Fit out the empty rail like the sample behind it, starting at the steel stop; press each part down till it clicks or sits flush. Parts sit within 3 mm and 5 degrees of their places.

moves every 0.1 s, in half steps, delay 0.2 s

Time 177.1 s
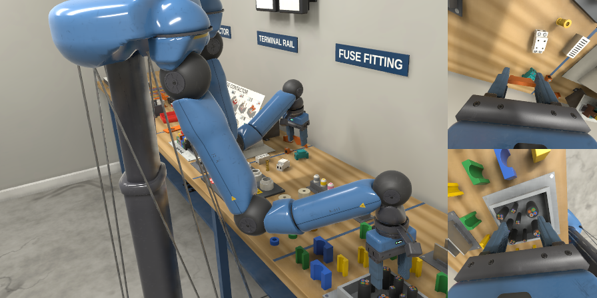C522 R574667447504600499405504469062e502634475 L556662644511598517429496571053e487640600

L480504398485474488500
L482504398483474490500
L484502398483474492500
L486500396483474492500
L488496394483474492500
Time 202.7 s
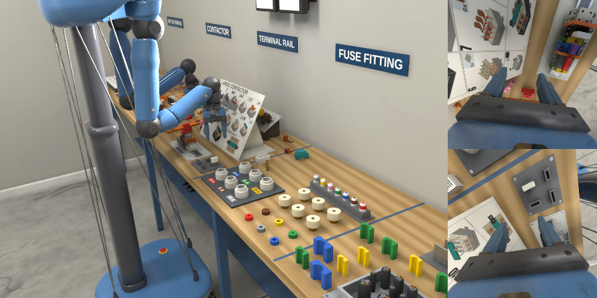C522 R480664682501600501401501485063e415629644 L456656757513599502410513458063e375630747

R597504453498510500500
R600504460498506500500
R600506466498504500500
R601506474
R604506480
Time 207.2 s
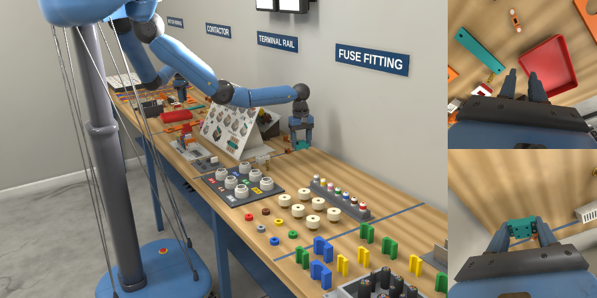C522 R564670672500600500401500483054e483608659 L424669867500600499462499408028e397615794

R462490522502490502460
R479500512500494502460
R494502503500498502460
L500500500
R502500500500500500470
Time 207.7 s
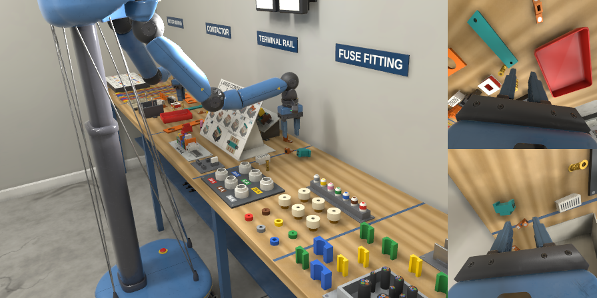C522 R555664677500600499403500475037e477613661 L423670873500600500466500406028e397613797

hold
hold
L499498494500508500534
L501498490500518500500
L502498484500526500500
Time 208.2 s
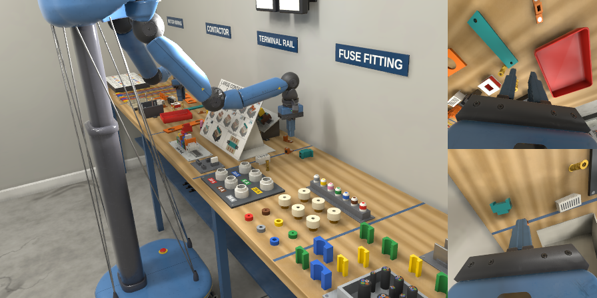C522 R555664678500600500403500475000e477613661 L423670873500600500465500406028e397614796

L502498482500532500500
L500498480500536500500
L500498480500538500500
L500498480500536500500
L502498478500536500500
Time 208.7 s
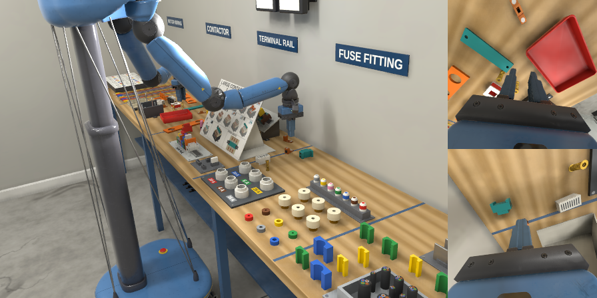C522 R555665677500600500403500475000e477613661 L423670868500600500439500421028e396617792

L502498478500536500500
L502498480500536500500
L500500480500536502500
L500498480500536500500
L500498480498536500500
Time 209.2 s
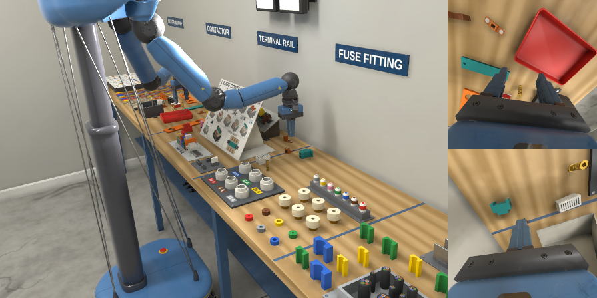C522 R555664677500600500403500475000e477613661 L423669862500600501415500447062e395619787

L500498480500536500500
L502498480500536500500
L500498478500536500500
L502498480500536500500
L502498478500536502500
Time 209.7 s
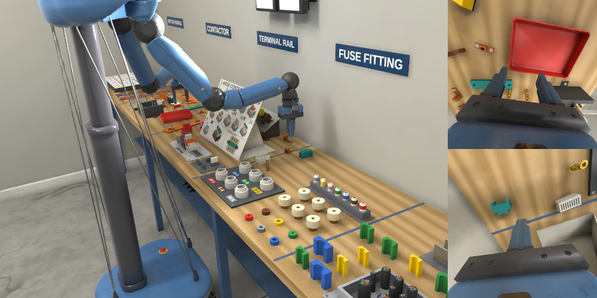C522 R555664677500600500403500475000e477613661 L424669857500600500402500480062e394622782

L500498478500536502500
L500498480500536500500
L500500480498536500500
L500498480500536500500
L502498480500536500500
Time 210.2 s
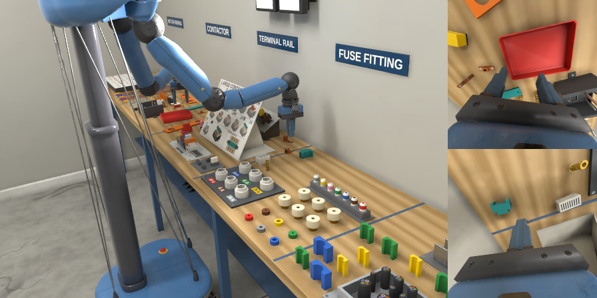C522 R555664677500600500403500475000e477613661 L424668850500600500402500518062e393624778

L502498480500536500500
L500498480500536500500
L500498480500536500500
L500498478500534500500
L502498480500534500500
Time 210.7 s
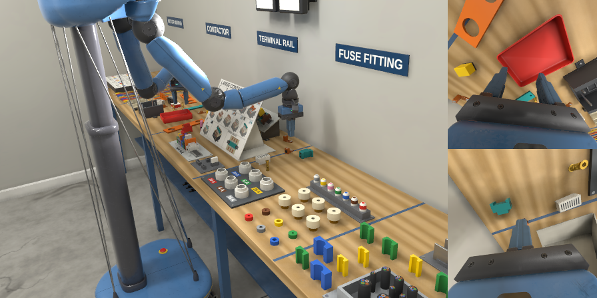C522 R555664677500600500403500475000e477613661 L424668845500600500413500549062e392625773

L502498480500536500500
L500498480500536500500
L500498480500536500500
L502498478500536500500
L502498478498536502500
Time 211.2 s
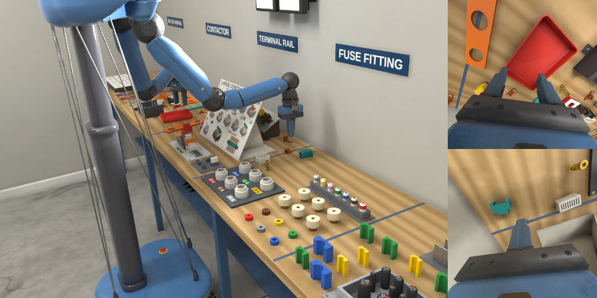C522 R555664677500600500403500475000e477613661 L425667839500600501437500578062e391627768

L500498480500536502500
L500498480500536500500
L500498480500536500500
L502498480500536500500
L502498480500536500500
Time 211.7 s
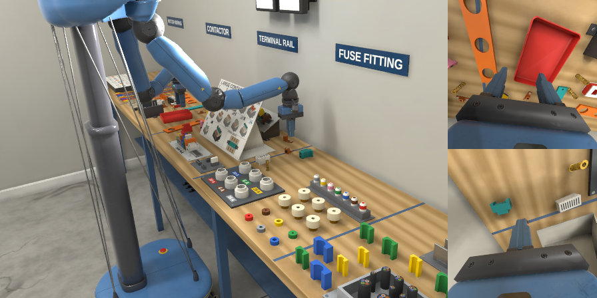C522 R555664677500600500403500475000e477613661 L425667833500600500468500595062e389628764

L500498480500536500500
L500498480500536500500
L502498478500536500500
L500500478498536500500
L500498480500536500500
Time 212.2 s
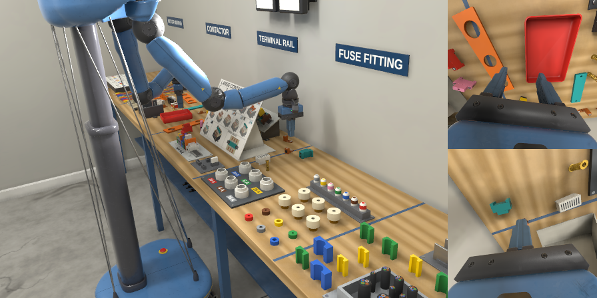C522 R555664677500600500403500475000e477613661 L425667828500600501500499600062e388629760

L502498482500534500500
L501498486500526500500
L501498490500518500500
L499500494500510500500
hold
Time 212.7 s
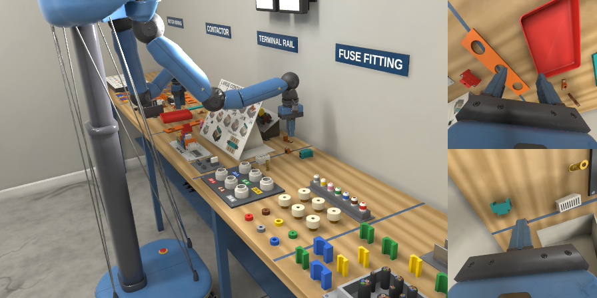C522 R555664677500600500403500475000e477613661 L426666823500600500531500595062e386629757

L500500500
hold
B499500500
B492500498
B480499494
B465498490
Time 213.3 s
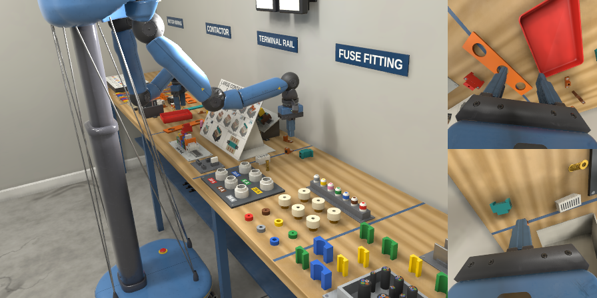C522 R554665677499600499403499475000e476613660 L425667822500600500532500595062e385629756

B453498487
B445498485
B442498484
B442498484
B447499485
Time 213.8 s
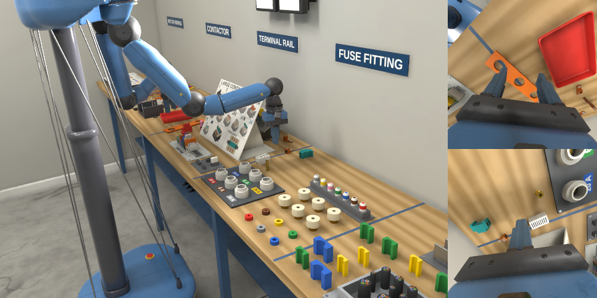C522 R526664653500600500402500481000e451613644 L405666806500600500538499593062e365629744

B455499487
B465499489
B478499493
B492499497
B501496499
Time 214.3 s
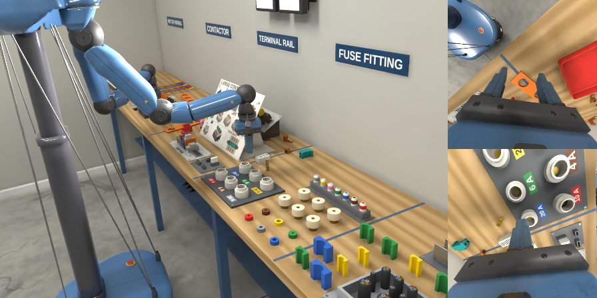C522 R506664639500600500401500485000e428613631 L392666796501600500541499591062e347629735

B504490498
B505483495
B505476493
B506469491
B508462489
